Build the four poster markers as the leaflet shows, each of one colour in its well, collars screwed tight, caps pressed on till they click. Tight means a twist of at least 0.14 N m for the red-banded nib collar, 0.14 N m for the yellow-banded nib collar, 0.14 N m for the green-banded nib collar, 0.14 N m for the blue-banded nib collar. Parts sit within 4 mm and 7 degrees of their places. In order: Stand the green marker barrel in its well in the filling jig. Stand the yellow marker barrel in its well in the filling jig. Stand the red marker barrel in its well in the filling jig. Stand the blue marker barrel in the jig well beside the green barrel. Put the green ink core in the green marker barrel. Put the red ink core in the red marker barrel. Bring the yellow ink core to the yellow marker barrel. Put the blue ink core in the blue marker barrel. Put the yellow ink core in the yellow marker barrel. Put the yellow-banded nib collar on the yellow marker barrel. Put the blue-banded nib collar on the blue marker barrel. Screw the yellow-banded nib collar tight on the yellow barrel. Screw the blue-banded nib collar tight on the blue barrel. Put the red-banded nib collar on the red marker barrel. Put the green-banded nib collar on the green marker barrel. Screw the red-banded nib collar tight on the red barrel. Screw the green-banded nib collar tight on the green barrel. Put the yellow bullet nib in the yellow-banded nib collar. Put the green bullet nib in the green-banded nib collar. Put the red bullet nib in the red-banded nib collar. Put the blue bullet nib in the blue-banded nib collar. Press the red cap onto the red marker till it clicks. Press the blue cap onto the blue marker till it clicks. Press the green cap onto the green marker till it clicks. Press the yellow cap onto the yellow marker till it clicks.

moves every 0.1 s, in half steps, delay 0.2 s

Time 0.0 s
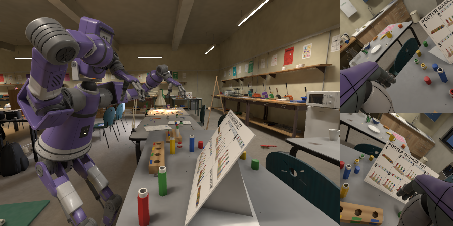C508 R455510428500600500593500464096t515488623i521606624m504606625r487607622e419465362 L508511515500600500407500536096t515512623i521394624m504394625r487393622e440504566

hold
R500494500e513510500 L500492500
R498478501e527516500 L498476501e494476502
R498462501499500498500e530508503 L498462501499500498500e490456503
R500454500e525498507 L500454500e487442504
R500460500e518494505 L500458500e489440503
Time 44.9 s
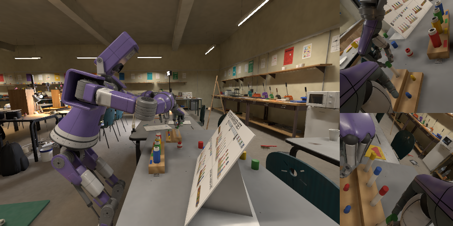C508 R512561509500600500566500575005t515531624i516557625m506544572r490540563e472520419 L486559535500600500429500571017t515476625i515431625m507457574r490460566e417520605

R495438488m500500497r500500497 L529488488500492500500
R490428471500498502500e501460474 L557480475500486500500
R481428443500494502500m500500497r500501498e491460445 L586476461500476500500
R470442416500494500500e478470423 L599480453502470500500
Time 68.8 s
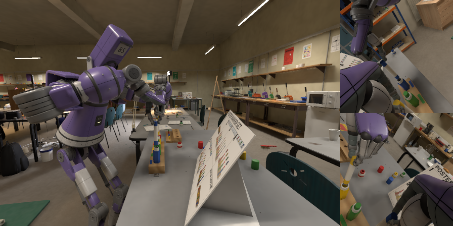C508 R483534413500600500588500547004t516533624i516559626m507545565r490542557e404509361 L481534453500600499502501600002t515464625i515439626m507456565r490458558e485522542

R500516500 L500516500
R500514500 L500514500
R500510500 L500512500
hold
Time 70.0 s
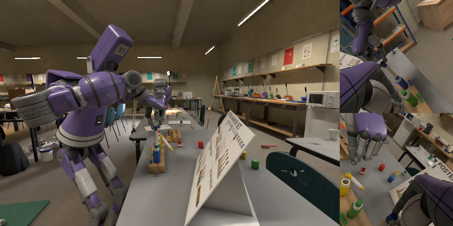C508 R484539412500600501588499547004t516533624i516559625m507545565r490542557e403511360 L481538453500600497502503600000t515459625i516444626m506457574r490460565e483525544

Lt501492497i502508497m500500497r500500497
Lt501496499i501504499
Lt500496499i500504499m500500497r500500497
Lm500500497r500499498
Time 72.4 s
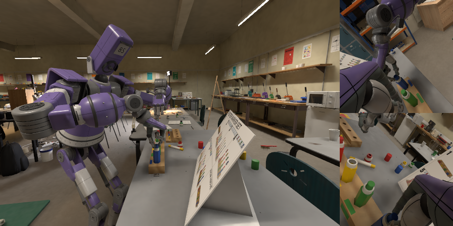C508 R484560412500600501588499547004t514532624i516559625m507545565r490542557e400520361 L481538453500600497502503600000t515458624i517446626m506456568r490459561e483525544

hold
Rt502507498
hold
Rt502506499i501494499
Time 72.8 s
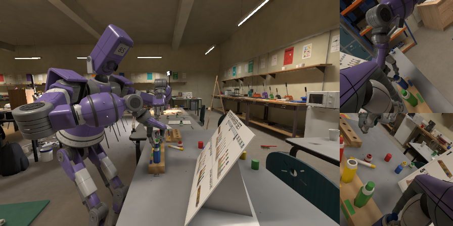C508 R484560413500600501588499547004t514532624i516559625m507545565r490542557e400520361 L481538453500600497502503600000t515458624i517446626m506456568r490459561e483525544

Rt500502500i500498500
Rt499500500i500501500
Rt499499499
Rt500498499i500502499
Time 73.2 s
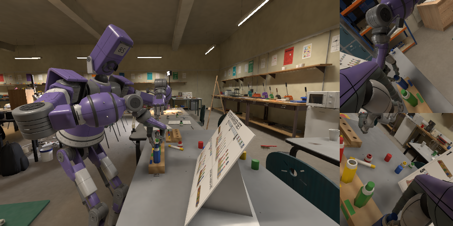C508 R484560413500600501588499547005t515532625i516559626m507545565r490542557e400520361 L481538453500600497502503600000t515458624i517446626m506456568r490459561e483525544

Rt500497500i500502500
Rt500495500i500506500m500500501r500500501
Rt500494500i499508500m500501503r500499504
Rm500499506r500499505
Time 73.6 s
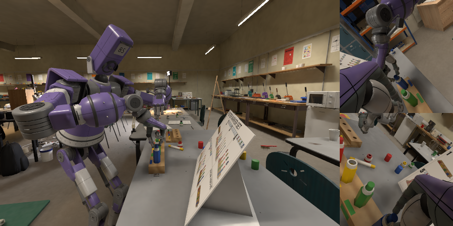C508 R484560413500600501588499547009t514529624i516562625m507545565r490542557e400520361 L481538453500600497502503600000t515458624i517446626m506456568r490459561e483525544

Rm500499506r500499505
Rm499500503r500499504
Rm499500502r500499503
R500496500m500500502
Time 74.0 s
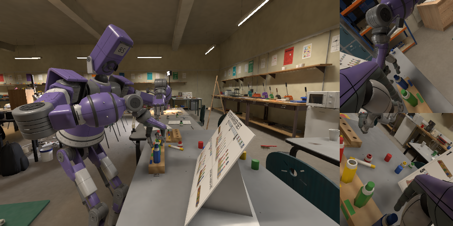C508 R484560413500600501588499547018t514524624i515569625m507544571r490541563e400520361 L481538453500600497502503600000t515458624i517446626m506456568r490459561e483525544

R500480500m500500502r500500501
R502462504m500500502r500500501
R511456526
R519460551e550484516 Li500503499
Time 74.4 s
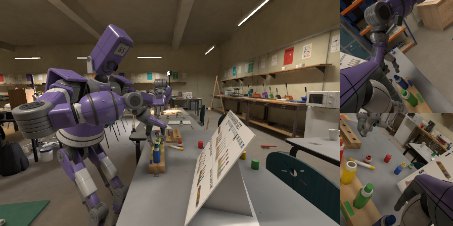C508 R484557413500600501588499547018t514524624i515570625m506544573r490540565e400520361 L481538453500600497502503600000t515458624i517446626m506456568r490459561e483525544

R523474555m500500501
R518492544
R511500526
hold
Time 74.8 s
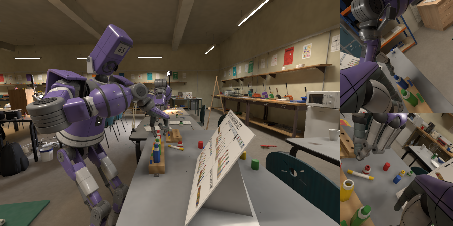C508 R488550422500600501588499547018t514524624i515570625m506544574r490540566e408517364 L481538453500600497502503600000t515458624i517446626m506456568r490459561e483525544

hold
B500500501
B505497509
B514492526
B523487543
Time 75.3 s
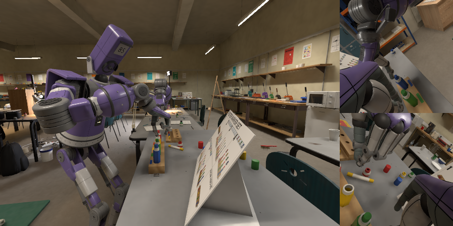C508 R489550424500600501588499547018t514524624i515570625m506544574r490540566e411517365 L481538453500600497502503600000t515458624i516446626m506457568r490459561e483525544

B529484555
B530484557
B527486550
B520489537
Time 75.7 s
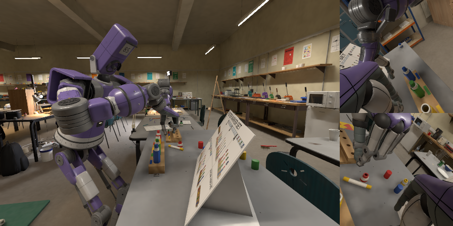C508 R501550430500600501582499557018t514524624i515570625m506544574r490540566e431518362 L490538457500600497491503600000t515458624i516446626m506457568r490459561e482525548

Lt500497499 B509495518
hold
hold
hold
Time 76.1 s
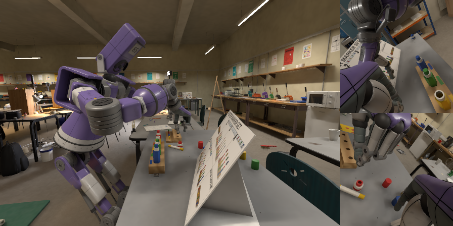C508 R514550436500600501575499566018t514524624i515570625m506544574r490540566e451517361 L500539462500600497479503598000t515458624i516446626m506457568r490459561e480525551

hold
hold
hold
hold
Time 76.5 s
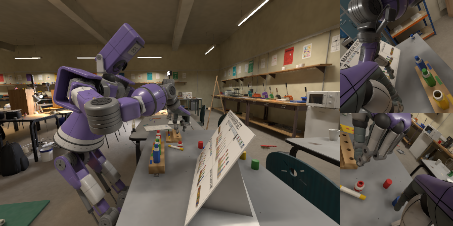C508 R512550436500600501575499566018t514524624i515570625m506544574r490540566e450518362 L499538463500600497480503598000t515458624i516446626m506457568r490459561e480525552

R503504518505496507500t501499500i500501500 L492496515502498500500t500499499i500501499
R508510537513494516500 L486492529504496501500t500509501i500492501m500500502r500500502
R513512553518490523500 L485500533504496501500t500522501i499480501r500501504
R514514559523486529500 L486510527502496502500t500526500i499476500m500500502r500501505
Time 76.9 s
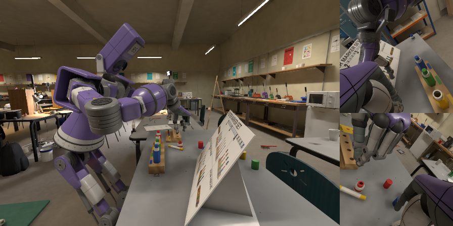C508 R512550438498600503574500567018t514524624i515570625m506544574r490540566e451518362 L498538464501600498479502598000t515458624i516446625m506456568r490459561e480525552

R514520561528486532500 L492510513m500500502
R516528562530486532500 Lt500508499m500500502
R516534562529488530500 L500500500m500500504
R513536557527490526500t500501500i500499500 Li499500500m500500503
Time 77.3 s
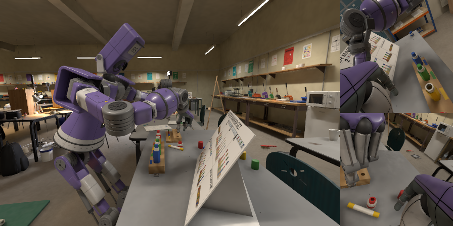C508 R514553451477596518568503574019t515523624i515571625m506544574r490540566e459522372 L495539469500600500476500597028t515483624i515423626m506457571r490460566e477525557

R509534545521492519500t500503500i500497500m500500499
R506528534514496512500t500501500i500499500m500499500 Li500501500
R503516518t500504499i500495499m500500499r500500499
Rt500499500i500501500m500500501r501500500 Lt500499501i500501500
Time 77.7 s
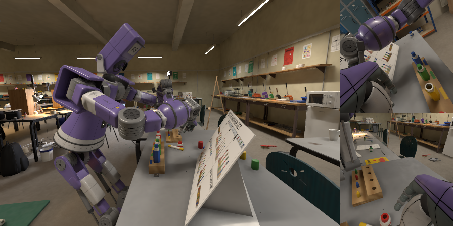C508 R517560463456584533561501579018t515524624i515570625m506544574r490540566e464530385 L495539469500600500476500597031t515485624i515421625m506457574r490460566e477525557

R500500500t500499501r500500501 Li500501500
Rm500500501r500500501
R500500500500498500500e501492496
Re506472489
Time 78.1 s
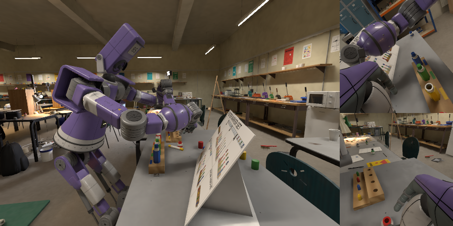C508 R517562466454582535560500580017t515525624i515569625m506543574r490540566e465531388 L495539469500600500476500597030t515484625i515422625m506457574r490460566e477525557

Re511456482
Re511448480
Re512446484
Re510444488
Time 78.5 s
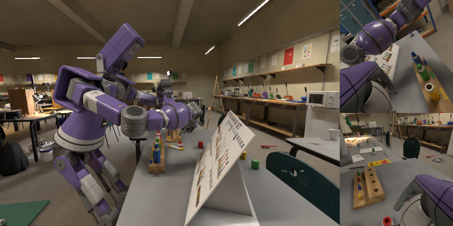C508 R517562466454582534560500580017t515524625i515570625m506543575r490540567e466526386 L495539469500600500476500597029t515484625i515422625m506457574r490460566e477525557

Re509446492
Re510450498
Re511448502
Re509450505
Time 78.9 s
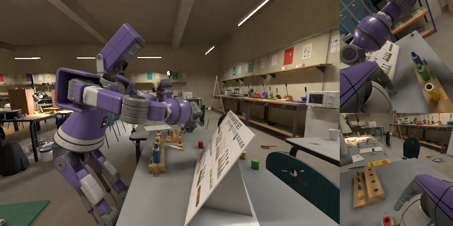C508 R517562466454582534560500580017t515524625i515570625m506543575r490540567e469515383 L495539469500600500476500597029t515484625i515422625m506457574r490460566e477525557

Re510452509
Re508454511
hold
hold
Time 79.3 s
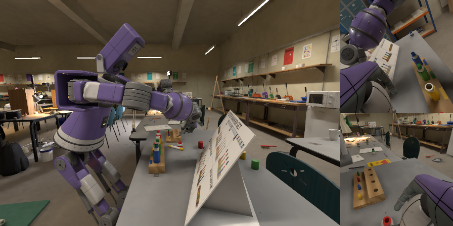C508 R517562466454582534560500580017t515524625i515570625m506543575r490540567e471504385 L495539469500600500476500597029t515484625i515422625m506457574r490460566e477525557

hold
R500506500
R500532500
R500560500e499554506
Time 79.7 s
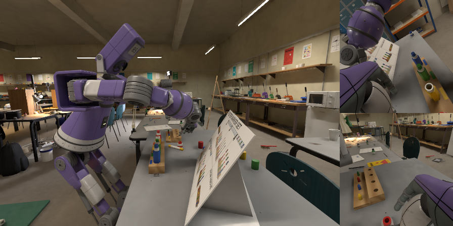C508 R517562466454582534560500580017t515524625i515570625m506543575r490540567e471501385 L495539469500600500476500597029t515484625i515422625m506457574r490460566e477525557

R500572500500502500500e495570505
R500562498e493564505
R500536498e494538503
R500512500
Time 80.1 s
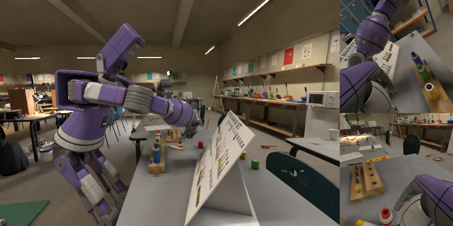C508 R517573466454582535560500580017t515524625i515570625m506543575r490540567e471510387 L495539469500600500476500597029t515484625i515422625m506457574r490460566e477525557

hold
hold
R500508498
R500518498
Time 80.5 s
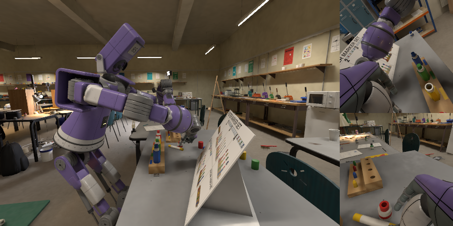C508 R517578466454582535560500580017t515524625i515570625m506543575r490540567e470515387 L495539469500600500476500597029t515484625i515422625m506457574r490460566e477525557

R500526498500502500500
R500530498
R500528498
R500522500
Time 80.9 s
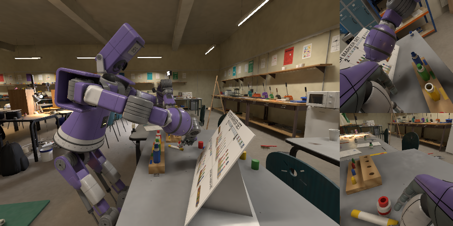C508 R517582465455582535561500579017t515524625i515570625m506543575r490540567e470517387 L495539469500600500476500597029t515484625i515422625m506457574r490460566e477525557

R500512500
hold
hold
hold
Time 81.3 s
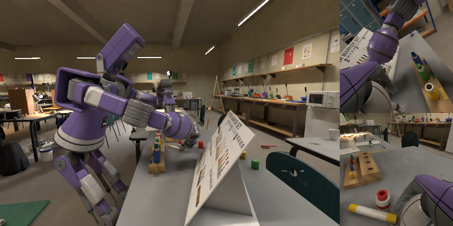C508 R517586465455582535561500579017t515524625i515570625m506543575r490540567e470521389 L495539469500600500476500597029t515484625i515422625m506457574r490460566e477525557

hold
R498502500t500504500i500498500
Rt500506500i500496500
Rt500506500
Rt500505500i500496500
Rt500504500i500496500
Rt500505500i500496500
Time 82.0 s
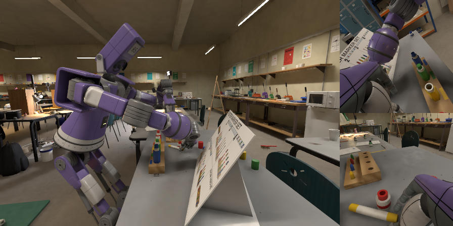C508 R517586465455582535561500579011t515529625i515567625m506543575r490540567e469521388 L495539469500600500476500597029t515484625i515422625m506457574r490460566e477525557

Rt500505500i500496500
Rt499505500i500496500
Rt500501499i500499499
Rt500505498i500495498m500500498r500500498
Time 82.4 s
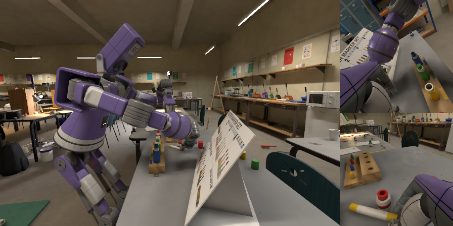C508 R517586465455582535561500579003t515535625i515563625m506543575r490540567e469521388 L495539469500600500476500597029t515484625i515422625m506457574r490460566e477525557

Rt501509497i501492498m500500497r500500497
Rm500500497r500500497
Ri501493498m500500497r500500497
R500502500m500500497r500500497
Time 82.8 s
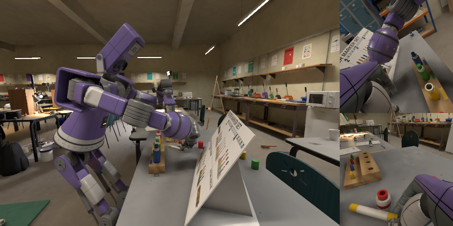C508 R517586465455582535561500579001t515536624i515561625m506544572r490540564e469521388 L495539469500600500476500597029t515484625i515422625m506457574r490460566e477525557

Ri501493498m500500497r500500497
Rm500500497r500500497
hold
Rm500500497r500501497
hold
R500500500m500500497
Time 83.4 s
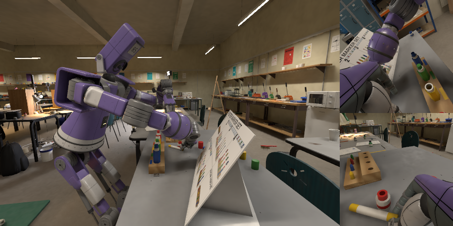C508 R517586465455582535561500579001t516536624i516561625m507544568r490540559e469521388 L495539469500600500476500597029t515484625i515422625m506457574r490460566e477525557

Rm500500497r500501499
R498498500
R498496500
R500496500i501492498m500501499r500501499
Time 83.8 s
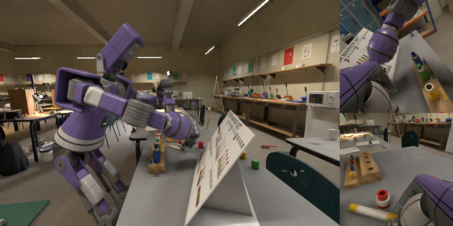C508 R517586465455582535561500579001t516536624i516561625m507544564r490542557e469521388 L495539469500600500476500597029t515484625i515422625m506457574r490460566e477525557

hold
Rt499504499i501496499m500501501r500501500
hold
Rm500500502r500499502
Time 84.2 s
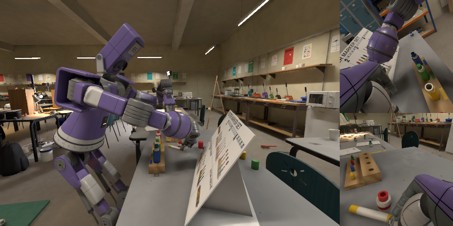C508 R517585465455582535561500579000t516540623i516557625m507545562r490543556e469520388 L495539469500600500476500597029t515484625i515422625m506457574r490460566e477525557

Rt499503499i500497499r500499501
Rt500501500i500499500m500500499
Rt500499500i500501500r500501499
Rt500498500i500501500m500500499
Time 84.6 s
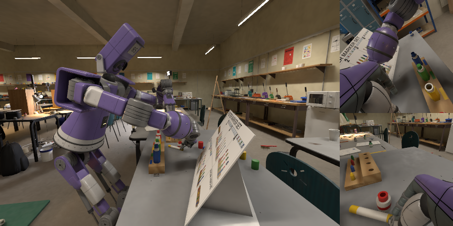C508 R517585465455582535561500579000t517540623i516558625m507545564r490542557e469520388 L495539469500600500476500597029t515484625i515422625m506457574r490460566e477525557

Rt500497500i500502500
Rt499497500i499503500
Rt499491500i499507500m500500502r500499501
R500500502t498485500i499509500m500501504r500498504
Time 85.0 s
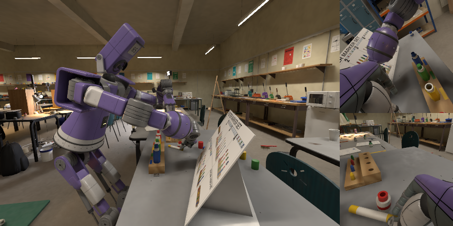C508 R517585465455582535561500579000t517538624i516559625m507545563r490543556e469520388 L495539469500600500476500597029t515484625i515422625m506457574r490460566e477525557

Rm499499506r500499505
Rt499494501m499499503r500499505
Rm500498505r500499505
Ri500501501m500499505r500499504
